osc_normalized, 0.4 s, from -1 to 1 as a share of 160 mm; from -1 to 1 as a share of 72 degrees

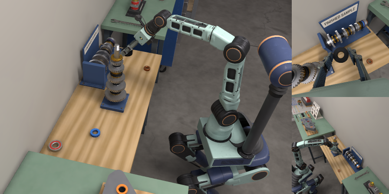R 493 -313 220, 49 -32 -81, -54 -84 0, 58. Base. Camera 639 1014 1136, -15 -72 -68, -99 12 9

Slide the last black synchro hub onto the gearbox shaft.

[0.042, 0.256, 0.513, 0.000, 0.000, 0.136, 0.29, 0.000, 0.000, 0.000]
